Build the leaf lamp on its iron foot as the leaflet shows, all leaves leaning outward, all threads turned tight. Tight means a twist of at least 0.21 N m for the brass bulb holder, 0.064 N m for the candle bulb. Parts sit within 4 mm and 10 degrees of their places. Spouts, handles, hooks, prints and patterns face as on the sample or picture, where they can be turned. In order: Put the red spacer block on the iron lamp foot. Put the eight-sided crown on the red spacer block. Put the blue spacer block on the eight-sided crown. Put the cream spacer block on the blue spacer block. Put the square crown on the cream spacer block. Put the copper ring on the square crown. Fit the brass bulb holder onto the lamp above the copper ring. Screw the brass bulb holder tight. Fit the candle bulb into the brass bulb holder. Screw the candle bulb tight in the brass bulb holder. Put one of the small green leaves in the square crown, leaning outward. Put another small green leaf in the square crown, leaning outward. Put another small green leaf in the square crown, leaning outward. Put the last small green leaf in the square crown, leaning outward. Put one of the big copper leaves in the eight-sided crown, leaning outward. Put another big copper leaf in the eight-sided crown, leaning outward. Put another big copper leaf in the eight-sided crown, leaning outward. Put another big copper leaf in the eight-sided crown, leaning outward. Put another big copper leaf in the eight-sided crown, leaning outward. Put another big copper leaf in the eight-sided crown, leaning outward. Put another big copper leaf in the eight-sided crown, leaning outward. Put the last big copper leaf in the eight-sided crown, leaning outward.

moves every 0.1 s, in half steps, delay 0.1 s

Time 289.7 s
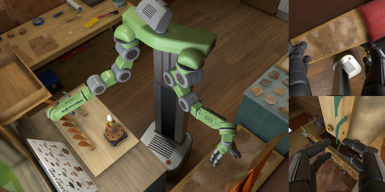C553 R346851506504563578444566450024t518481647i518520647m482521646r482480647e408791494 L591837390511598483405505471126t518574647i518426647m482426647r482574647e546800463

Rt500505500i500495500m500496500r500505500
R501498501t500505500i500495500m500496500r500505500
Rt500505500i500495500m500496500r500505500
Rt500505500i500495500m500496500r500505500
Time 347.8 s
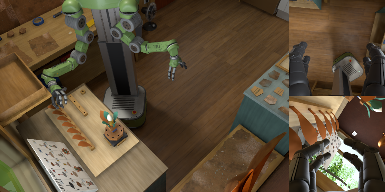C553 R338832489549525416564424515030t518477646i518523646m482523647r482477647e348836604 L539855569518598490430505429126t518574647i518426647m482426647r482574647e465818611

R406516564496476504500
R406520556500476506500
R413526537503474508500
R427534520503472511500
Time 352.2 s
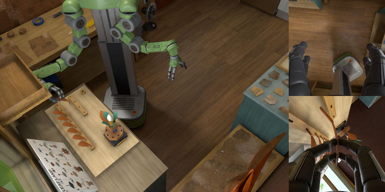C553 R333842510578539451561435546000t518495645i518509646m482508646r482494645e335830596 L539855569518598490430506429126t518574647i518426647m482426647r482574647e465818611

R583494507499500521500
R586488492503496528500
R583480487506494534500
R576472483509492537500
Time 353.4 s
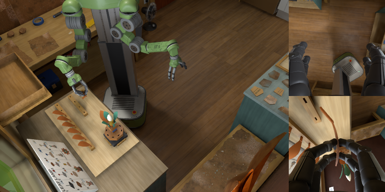C553 R376831511538585464585484550000t518495645i518509646m482508646r482494645e358825595 L539855569518598490430506429126t518574647i518426647m482426647r482574647e465818611

R537482579492492534500e523492565 Le500502500
R513484598489492528500
R491484609487490524500
R472486610487490518500
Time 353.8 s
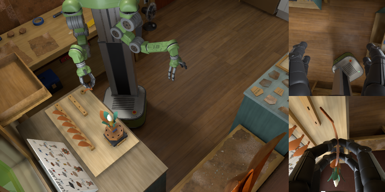C553 R384828526518590459584507554000t518495646i518509646m482508646r482494645e363824607 L539855569518598490430506429126t518574647i518426647m482426647r482574647e465818611

R465490601490488513500e478504608 Le500502500
R471498584493490507500
R481504562496492504500
R490506535
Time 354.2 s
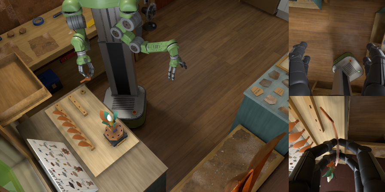C553 R378825546512587453578521559000t519495646i518509646m482508646r482494645e359826628 L539855569518598490430505429126t518574647i518426647m482426647r482574647e465818611

hold
hold
hold
hold
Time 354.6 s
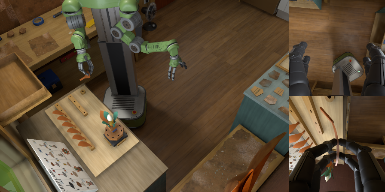C553 R377826550512587452577522560000t519495646i518509646m482508646r482494645e358826633 L539855569518598490430505429126t518574647i518426647m482426647r482574647e465818611

hold
R499500501
R499502501
hold
R500500500499500501500
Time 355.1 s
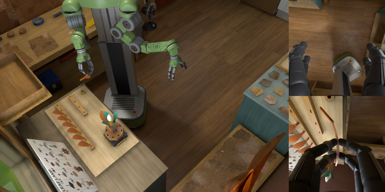C553 R377826550512587452577522560000t519495646i518509646m482508646r482494645e358826633 L539855569518598490430505429126t518574647i518426647m482426647r482574647e465818611

hold
hold
R499496501 L499494501
R499484501 L499484501e499480501
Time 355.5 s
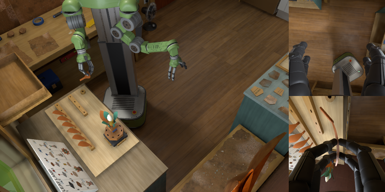C553 R377826550512587452577523560000t519495646i518509646m482508646r482494645e358827633 L539855569518598490430505429126t518574647i518426647m482426647r482574647e465818611

R499468501e501468499 L499468501e499464501
R499452501t500518490r500530481e500452500 L499452501e499448501
R499444501e500444500 L499442501e500444500
R499436501e500440497 L499436501e501442499
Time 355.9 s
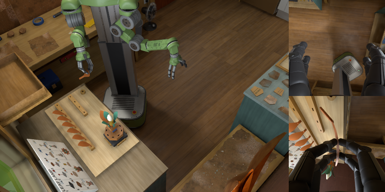C553 R377820550512587452577523560000t519495646i518509646m482509646r482494645e358821632 L539849569518598490430505429126t518574647i518426647m482426647r482574647e465812611

R499438501e500442497 L501440501e501446499
R499448501e500450500 L500450500e501450499
R499456501e500456500 L500456500e500454500
R499466501e500464503 L499464501e499460501
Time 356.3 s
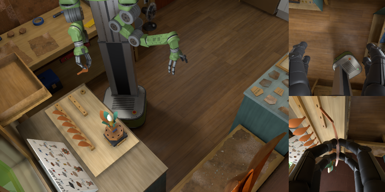C553 R377808550512587452577523560000t519495646i518509646m482509646r482494645e358809632 L539837569518598490430505429126t518574647i518426647m482426647r482574647e465801611

R499478501e499474504 L499478501e496472501
Re500488503 Le499488501
L499498501
R500500500
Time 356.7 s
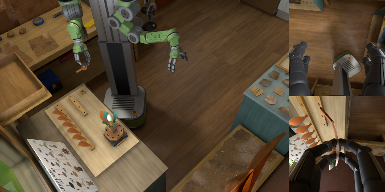C553 R377804550512587452577523560000t519495646i518509646m482509646r482494645e358804633 L539832569518598490430505429126t518574647i518426647m482426647r482574647e464795611

hold
hold
B502502500
B507507500
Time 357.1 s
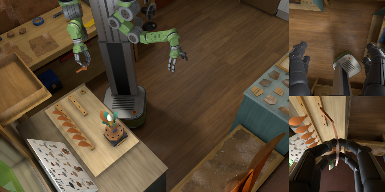C553 R377804550512587452577523560000t519495646i518509646m482509646r482494645e358804633 L539832569518598490430505429126t518574647i518426647m482426647r482574647e464795611

B514514501
B522522501
B529529502
B536535502
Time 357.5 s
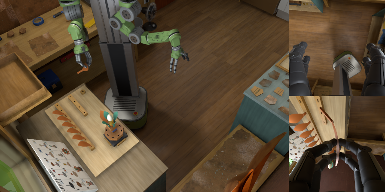C553 R380803546512587452577523560000t519495646i518509646m482509646r482494645e362804627 L543831565518598489430505429126t518574647i518426647m482426647r482574647e469795606

B541540502
B545544502
B548548502
B550550503
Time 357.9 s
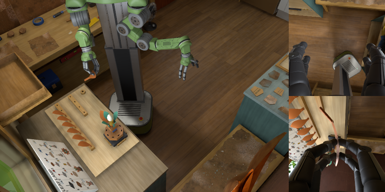C553 R397804527512587452576523560000t519495646i518509646m482509646r482494645e377804610 L559832547518598490431505428126t518574647i518426647m482426647r482574647e484795589

B551551503
B551551503
B550550503
B548548502
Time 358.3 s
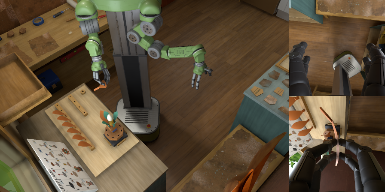C553 R417804505513587452576523561000t519495646i518509646m482509646r482494645e396804587 L578832526518598490431505428126t518574647i518426647m482426647r482574647e503795567

B544544502
B540540502
B535535502
B529529502
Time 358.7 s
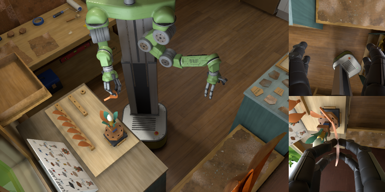C553 R435804484513587453576523562000t519495646i518509646m482509646r482494645e413804567 L597833507518598491432505427126t518574647i518426647m482426647r482574647e520795548

B522522501
B515514501
Rt500517491m500471483r500530480 B507507500
hold
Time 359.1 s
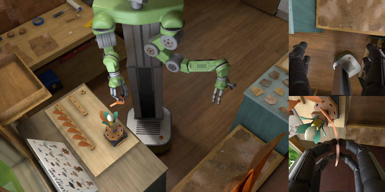C553 R445804474513587453575523562000t519495646i518509646m482509646r482494645e423804557 L606832497518598491432505427126t518574647i518426647m482426647r482574647e530795538

hold
hold
hold
hold
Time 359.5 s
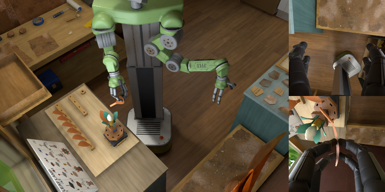C553 R444804475513587452575523562000t518495646i518509646m482509646r482494645e423804556 L606832498518598490432505427126t518574647i518426647m482426647r482574647e530795538

hold
hold
hold
hold
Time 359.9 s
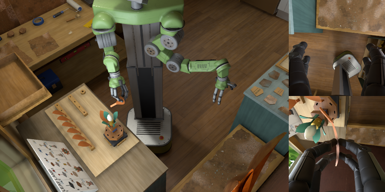C553 R445804474513587452575523562000t518495646i518509646m482509646r482494645e423804556 L606832497518598491432505427126t518574647i518426647m482426647r482574647e530795537

R525490494503498497500
R555484479507496493500
R569492447514492486500
R565510420520488483500
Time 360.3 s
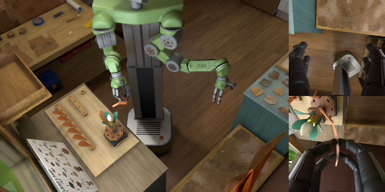C553 R450802472515588455575520563000t518495646i518509646m482509646r482494645e424801552 L606832497518598490432505427126t518574647i518426647m482426647r482574647e530795537

R543522402521486479500e525484395
R515526397521486476500e515492391
R484528397521486473500
R461530403522484472500
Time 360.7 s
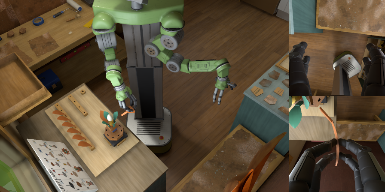C553 R460806454531591471570499571000t518495646i518509646m482509646r482494645e428797532 L606832497518598490432505427126t518574647i518426647m482426647r482574647e530795537

R446532410522482472500
R437534415521482473500
R433536423520484472500
R432540432520484472500
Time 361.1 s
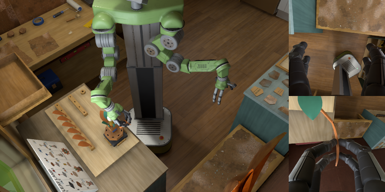C553 R452813436550586491558474577000t518495646i518509646m482509646r482494645e424791511 L606832497518598490432505427126t518574647i518426647m482426647r482574647e530795537

R429546447520484472500
R426552464521482473500
R426556486521482473500
R434556507517484474500
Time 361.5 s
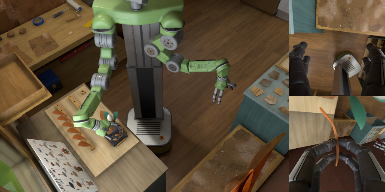C553 R439822425566574512541451577000t518495646i518509646m482509646r482494645e414784492 L606832497518598490432505427126t518574647i518426647m482426647r482574647e530795537

R453548527513488479500
R472534537508492486500
R489518528506496494500
Ri500472484r500531479
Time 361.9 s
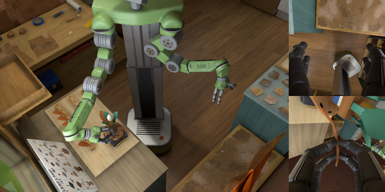C553 R429832428575561526525438574000t518495646i518509646m482509646r482494645e406781485 L606832497518598490432505427126t518574647i518426647m482426647r482574647e530795537

hold
hold
hold
hold
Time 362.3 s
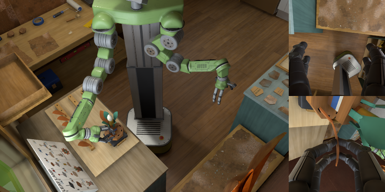C553 R429832430575560527524437574000t518495646i518509646m482509646r482494645e405781485 L606832497518598490432505427126t518574647i518426647m482426647r482574647e530795537

hold
R499496504
hold
hold
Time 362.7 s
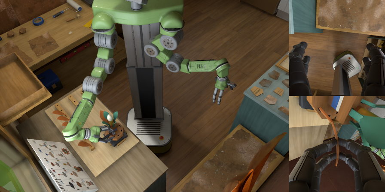C553 R428832430575560527524437574000t518495646i518509646m482509646r482494645e405781485 L606832497518598490432505427126t518574647i518426647m482426647r482574647e530795537

hold
R501504501500498497500
R504510501503496494500
R506512500
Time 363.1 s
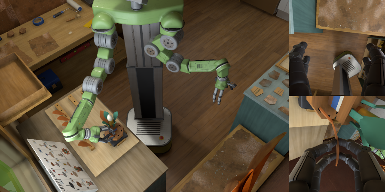C553 R429833430575559528523437574000t518495646i518509646m482509646r482494645e405781485 L606832497518598490432505427126t518574647i518426647m482426647r482574647e530795537

R507510501
R507506501
R508502503499500499500
R503498503497500494500
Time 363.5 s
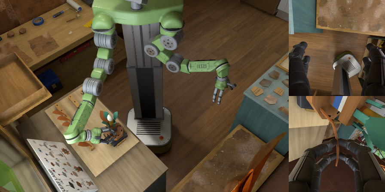C553 R430835429576558529521435573000t518495646i518509646m482509646r482494645e405782483 L606832497518598490432505427126t518574647i518426647m482426647r482574647e530795537

R496500504499500487500e489508494 Le501498499
R483502503500500477500
R472506503498500470500
R469506503498502470500
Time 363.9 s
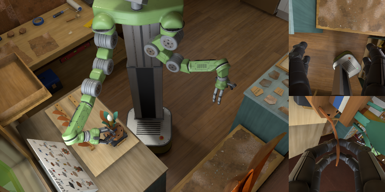C553 R428835430582550529514434574000t519495646i518509646m482509646r482494645e403782482 L606832497518598490432505427126t518574647i518426647m482426647r482574647e530795537

R473508504498502476500
R482504504498500482500
R492500506499500490500
hold
